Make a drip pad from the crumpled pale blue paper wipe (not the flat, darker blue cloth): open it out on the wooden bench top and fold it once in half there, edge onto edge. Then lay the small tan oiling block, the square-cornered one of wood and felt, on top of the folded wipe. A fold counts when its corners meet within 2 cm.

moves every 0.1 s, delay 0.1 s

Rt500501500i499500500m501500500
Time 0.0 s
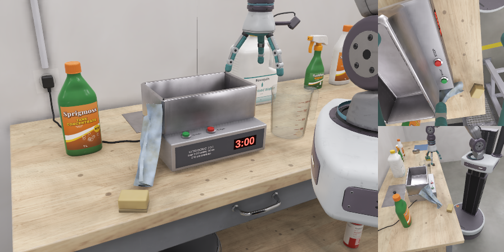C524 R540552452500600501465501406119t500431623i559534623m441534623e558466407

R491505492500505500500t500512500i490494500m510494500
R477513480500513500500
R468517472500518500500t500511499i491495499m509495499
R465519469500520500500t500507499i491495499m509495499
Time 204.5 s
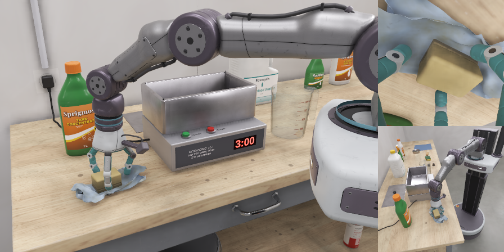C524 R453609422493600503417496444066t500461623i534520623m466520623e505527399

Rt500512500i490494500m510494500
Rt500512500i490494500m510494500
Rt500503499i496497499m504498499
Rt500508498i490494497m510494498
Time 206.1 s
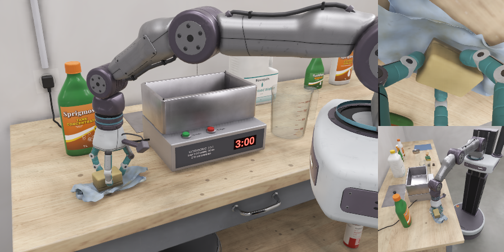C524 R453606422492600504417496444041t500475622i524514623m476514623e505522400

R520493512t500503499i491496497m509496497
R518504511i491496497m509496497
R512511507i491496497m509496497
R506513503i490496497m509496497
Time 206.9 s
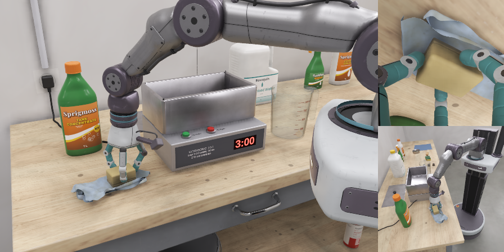C524 R460609427493600504417496444041t500475622i524514623m475514623e507519403

Ri490496497m510496497
Ri490496497m510496497
Rt500503499i491496497m509497497
Ri491496497m509497497
Rt500502499i493497498m507497498
Rt500501500i498499500m503499500
Rt500499500i501501500m499500500
Rt500497500i503502500m497502500
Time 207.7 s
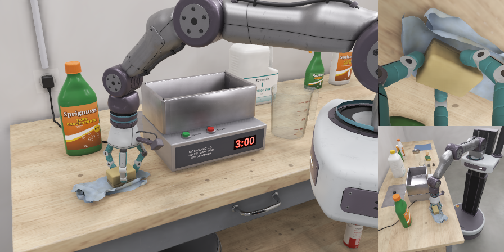C524 R460609427493600504417496444043t500474622i525515623m475515623e507519403

Rt500495500i504502500m496502500
Rt500490501i507504500m492505500
Ri505503500m495503500
hold
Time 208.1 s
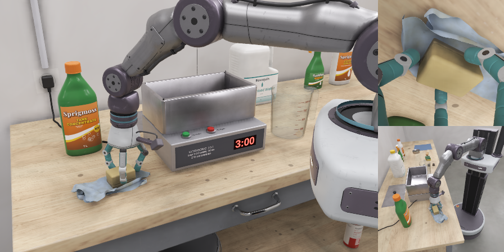C524 R460609427493600504417496444058t500466623i531518623m468518623e507519403

hold
Rt500499500
R502496500
R502482500
R502468499t500494500i505503500m495503500
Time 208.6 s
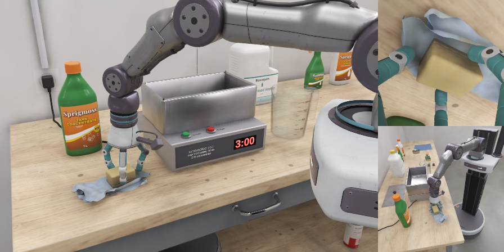C524 R460608426493600504417496444060t500463623i532518623m468519623e507519403

R510464491499500498500t500493500
R519468482498500496500t500495500
R525474474497500495500t500489500i510506500m490505500
R527480471497500495500
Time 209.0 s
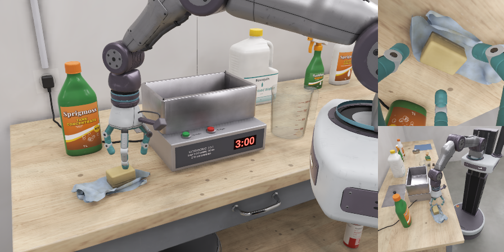C524 R465593421496600502417498444072t500457623i537521623m463521623e510500399

R518488481498500496500
hold
R502500500
hold
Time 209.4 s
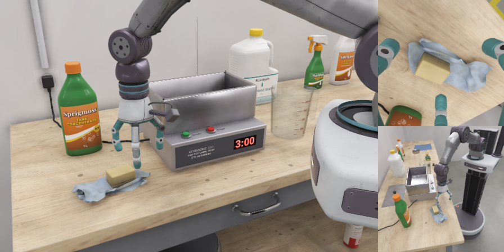C524 R471589414500600500417500444090t500448623i545526623m456526623e511495396

hold
R502505482500501500500t500499500m499501500
R502510464500503500500t500498500i502501500m498501500
R501511456500504500500
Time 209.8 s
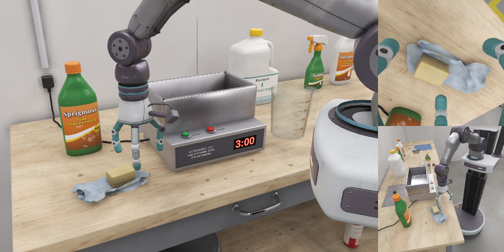C524 R471591409500600500416500445090t500448623i545526623m455526623e510495392

R501512456500505500500t500498500i502501500m498501500
R502512457500505500500
R502512458500504500500t500498500i502501500m498501500
R502512458500504500500
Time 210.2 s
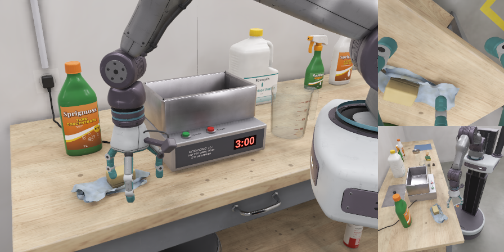C524 R471596389500600500412500452095t500446624i547527623m453527623e507496381

R502512457500504500500t500498500i502501500m498501500
R502512457500504500500
R502510460500504500500
R502506476
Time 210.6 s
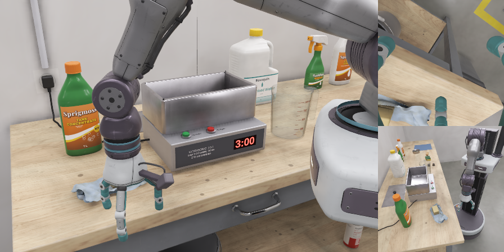C524 R471601373501600500410501456098t500444624i548528624m452528623e504498372

hold
R501499501
hold
hold
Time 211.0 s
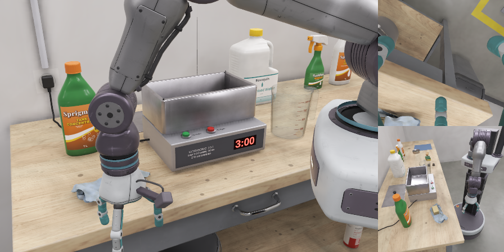C524 R471603366501600500409501458099t500444624i549528624m451528623e504499368

R501500500
R501504499500501504500
R499510497499501511500
R498514495499501515500
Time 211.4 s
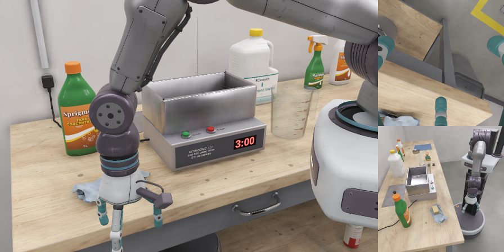C524 R471604366496600500409497459099t500444624i549528624m451528623e504499367

R498516494499501517500
R498516494498501517500
R498516494498501517500
R497516494498502517500
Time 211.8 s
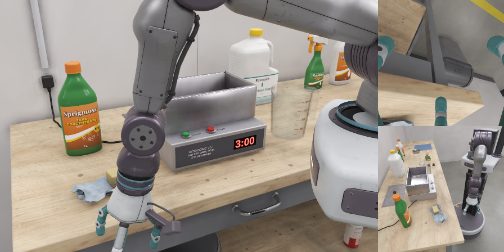C524 R469611363475597499411477460099t500444624i549528624m451528623e503502366

R497516495497502517500
R497516495497501517500
R497516494497501517500
R499512496497500513500
